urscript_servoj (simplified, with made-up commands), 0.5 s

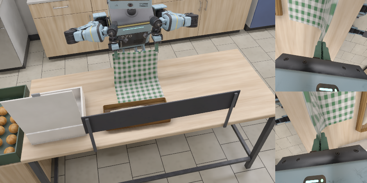R joints 139 46 -84 119 102 -97 -15, 447 -187 217, 15 1 -99, 99 -3 15, 3. L joints 138 33 -81 112 102 -100 -11, 452 114 234, 15 0 -99, -99 3 -15, 2. Torso joints 363. Base. Camera 1953 -321 1386, -69 13 -71, 22 98 -3
right: servoj([2.4243, 0.8053, -1.4747, 2.0683, 1.7855, -1.6972, -0.2564])
right: rq_move(249)
left: servoj([2.4074, 0.5695, -1.4145, 1.9469, 1.7867, -1.7461, -0.1920])
left: rq_move(249)
set_torso([0.363])
set_base([0.000, 0.000, 0.0000])

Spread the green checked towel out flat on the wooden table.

right: servoj([2.3499, 0.8426, -1.5345, 2.1915, 1.8454, -1.6458, -0.1744])
right: rq_move(255)
left: servoj([2.3038, 0.6036, -1.4408, 2.0911, 1.8444, -1.7010, -0.0827])
left: rq_move(255)
set_torso([0.362])
